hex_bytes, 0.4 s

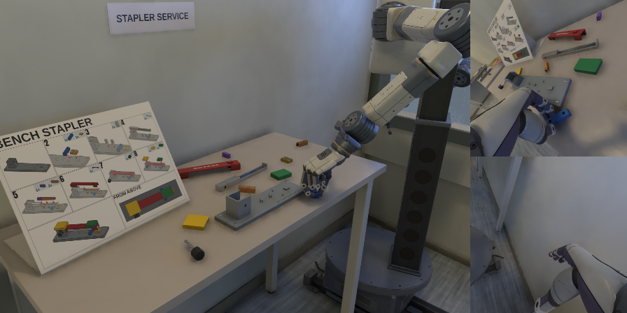R 710 630 1861, 0 100 0, -98 0 17, 96, tips 15 -12 123, 21 106 124, 4 106 125, -13 107 122, -28 104 102. L 229 522 1007, 0 100 -1, 99 0 10, 9, tips 14 -32 124, 24 -56 126, 6 -57 125, -10 -40 62, -21 -39 56. Base. Camera 1339, 0 38 93, 100 0 0

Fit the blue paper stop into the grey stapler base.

8008008008008008000008008008008008008008008008008008008008008008008027FA7978008007F2FFF80080080080080080080880C8008018027E37F97FC7E3800800800
